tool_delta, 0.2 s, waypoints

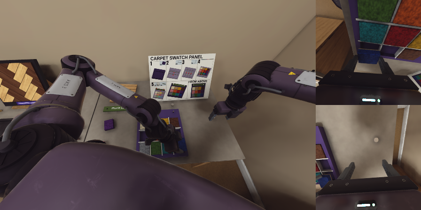R 323 493 265, 0 100 0, 100 0 7, 84. L 104 539 144, 53 85 -2, -7 7 99, 63. Base. Head 22 55. Camera 1435, 0 82 58, 100 0 0

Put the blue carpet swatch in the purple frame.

R500500500500500500500 L505501506500500500488 B500500500
